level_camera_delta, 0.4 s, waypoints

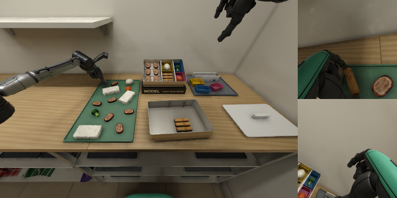R 215 38 376, 0 81 58, 0 -58 81, 48, tips 15 4 125, 15 90 125, 6 43 74, -10 40 66, -22 39 59. L -306 362 584, 18 98 11, 49 1 -87, 41, tips 15 -8 124, 15 -84 125, 6 -44 70, -10 -41 63, -21 -40 57. Base. Head 0 34. Camera 401, 0 67 74, 100 0 0

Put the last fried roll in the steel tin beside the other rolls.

R500500500500500500501t500500500i500499500m500500499r500500499l500500500 L504453497500503500497t500498500i500502500m500500501r500500500l500500500 B500500500 E500500
